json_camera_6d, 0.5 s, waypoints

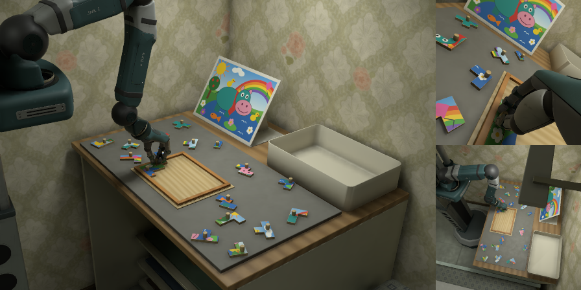R -203 45 1683, -10 82 56, 86 -22 47, 4, tips 15 37 125, 22 56 126, 4 56 126. Camera 850, 2 -89 -45
{"arm": {"position": [-0.203, 0.045, 1.683], "rotation": [-0.505, -0.526, 0.684, 0.858, -0.216, 0.467], "gripper": 0.004, "thumb": [0.015, 0.037, 0.125], "index": [0.022, 0.056, 0.126], "middle": [0.004, 0.056, 0.126]}}

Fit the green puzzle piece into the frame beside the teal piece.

{"arm": {"position": [-0.205, 0.043, 1.682], "rotation": [-0.511, -0.527, 0.679, 0.855, -0.232, 0.463], "gripper": 0.016, "thumb": [0.015, 0.028, 0.125], "index": [0.022, 0.066, 0.126], "middle": [0.004, 0.065, 0.125]}}
